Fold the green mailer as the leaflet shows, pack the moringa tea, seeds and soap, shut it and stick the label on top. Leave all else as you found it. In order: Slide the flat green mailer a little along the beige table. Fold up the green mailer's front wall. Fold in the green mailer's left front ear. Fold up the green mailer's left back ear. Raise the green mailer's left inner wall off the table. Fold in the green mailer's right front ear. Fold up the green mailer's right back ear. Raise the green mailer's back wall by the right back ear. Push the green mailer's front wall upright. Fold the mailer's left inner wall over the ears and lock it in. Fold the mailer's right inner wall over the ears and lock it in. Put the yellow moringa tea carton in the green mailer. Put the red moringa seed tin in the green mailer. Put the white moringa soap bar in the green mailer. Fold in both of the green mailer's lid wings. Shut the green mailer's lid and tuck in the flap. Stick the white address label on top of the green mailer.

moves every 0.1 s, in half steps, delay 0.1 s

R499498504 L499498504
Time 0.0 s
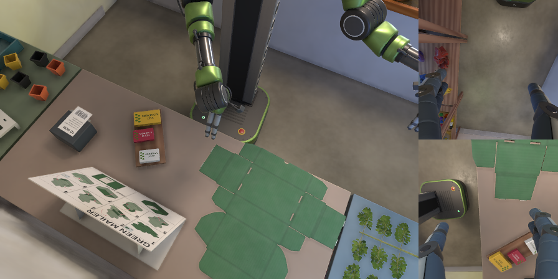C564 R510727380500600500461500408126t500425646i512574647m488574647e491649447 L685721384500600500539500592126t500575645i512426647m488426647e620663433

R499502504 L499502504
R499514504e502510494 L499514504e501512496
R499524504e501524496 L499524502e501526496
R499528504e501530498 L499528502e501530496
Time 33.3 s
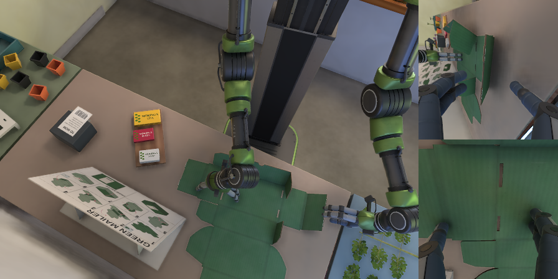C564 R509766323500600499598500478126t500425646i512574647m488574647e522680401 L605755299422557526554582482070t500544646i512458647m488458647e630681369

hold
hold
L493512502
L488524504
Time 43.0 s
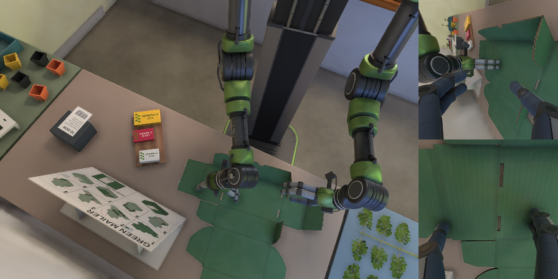C564 R509766323501600499598499478126t500425646i512574647m488574647e522680401 L564730312419553526550585484069t500544646i512458647m488458647e621685384

L421560525491500471500
L450564516489500471500
L476548508493500478500
L492518504
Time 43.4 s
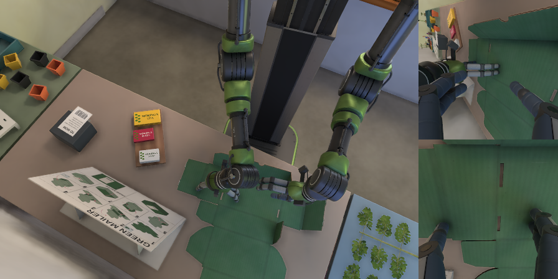C564 R509766323500600499598500478126t500425646i512574646m488574647e523680401 L549738317429567523564574480070t500544645i512458647m488458647e617684384

L509468499
L526422492
L548400485
L562398479
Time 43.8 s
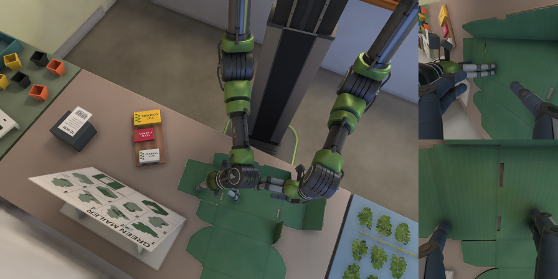C564 R509766323500600499598500478126t500425646i512574646m488574647e523680401 L550736317433571522568570478070t500544645i512458647m488458647e616684384

L559416483
L545436486
L525462494
hold
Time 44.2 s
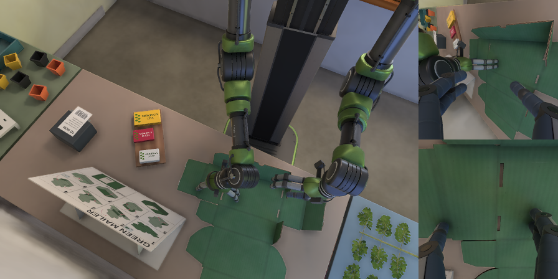C564 R509766323500600499598500478126t500425646i512574646m488574647e522680401 L559721314433571522568570478070t500544645i512458647m488458647e618684384

L502494501
hold
Ri500495502
hold
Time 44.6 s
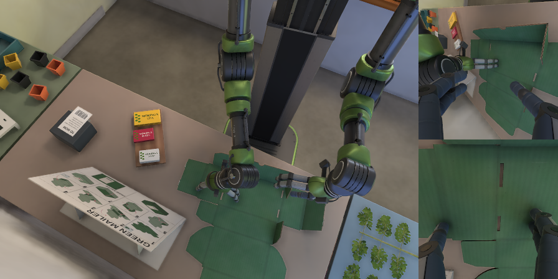C564 R509766323500600499598500478126t500425646i512574646m488574647e523680401 L561719313433571522568570478070t500544645i512458647m488458647e618684383

L521510495499500502500
Rt500504501 L557530484502500507500
L591548475503500510500
L612558471504500512500
L619560468502500511500
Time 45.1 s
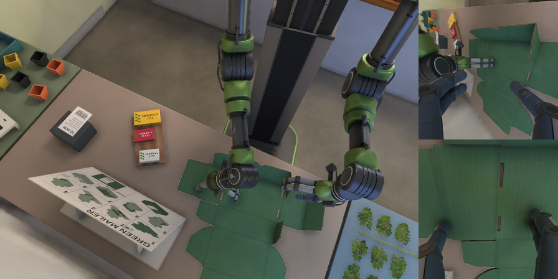C564 R509766323500600499598500478126t500425645i512574646m488574647e523680401 L568723311431569523565573479070t500544645i512458647m488458647e620685384

L621562468502500511500
L617566469502500511500
Rm500498500 L612570471505500510500
L588584478505500510500
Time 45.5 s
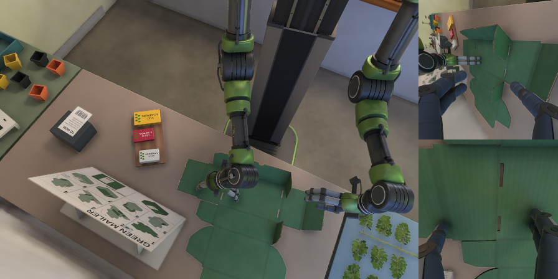C564 R509766323500600499598499478126t500425645i512574646m488574647e522680401 L588733306426563524560578480070t500544645i512458647m488458647e625684382

L553602489503498510500
Rt500503502m500498501 L501606503502498511500
L451594519502500511500
L427566525501500509500
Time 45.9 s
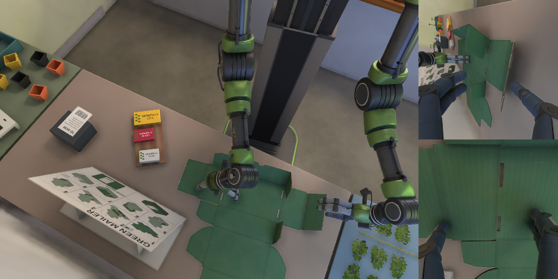C564 R509766323501600499598499478126t500425645i512574646m488574646e522680401 L599749303422557526554582483070t500544645i512458647m488458647e628683376

Rt500504502 L431538522
Ri500495502 L450508516
L466480511
L473458512
